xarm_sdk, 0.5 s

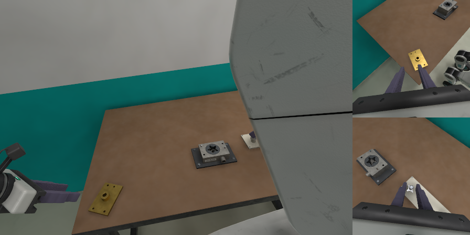R 543 -270 62, 43 26 -86, 52 -85 0, 32. L 440 406 117, 36 -35 -86, -69 -72 0, 46. Base. Camera 76 136 586, 78 -15 -61, -24 -97 -8
right.set_servo_cartesian([543.4, -270.1, 62.2, 179.7, -30.3, 31.5])
right.set_gripper_position(212)
left.set_servo_cartesian([439.9, 405.9, 116.7, 179.9, -30.3, -43.9])
left.set_gripper_position(306)
base.move(0.0, 0.0, 0.0)

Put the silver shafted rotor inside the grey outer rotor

right.set_servo_cartesian([543.3, -270.1, 61.8, 179.7, -30.3, 31.5])
right.set_gripper_position(0)
base.move(-0.1, 0.0, 0.0)
